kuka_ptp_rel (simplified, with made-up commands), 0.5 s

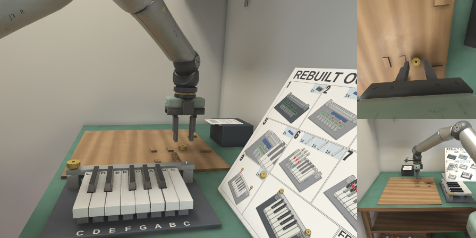R joints 73 51 27 75 -24 60 -42, 381 -530 49, 0 0 -100, 0 -100 0, 37. Torso joints 520. Base. Camera -345 -347 262, 95 -22 -21, -21 -98 4

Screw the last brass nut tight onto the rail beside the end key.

PTP_REL {A1 -0.41, A2 1.68, A3 -0.89, A4 0.89, A5 -0.52, A6 -2.62, A7 0.45}
